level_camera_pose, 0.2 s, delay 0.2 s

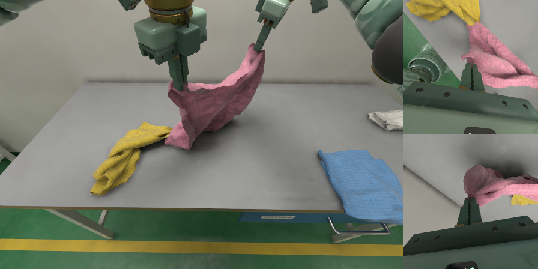R 166 182 510, -16 97 18, -49 8 -87, 2. L -44 185 311, 1 100 9, 68 -7 73, 2. Base. Head 0 48. Camera 608, 0 74 67, 100 0 0
R541546378484597518451508413002 L489546328501600509568493573002 B500500500 E500500

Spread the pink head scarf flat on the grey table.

R541545378484597518451508413000 L489545328501600508568493573000
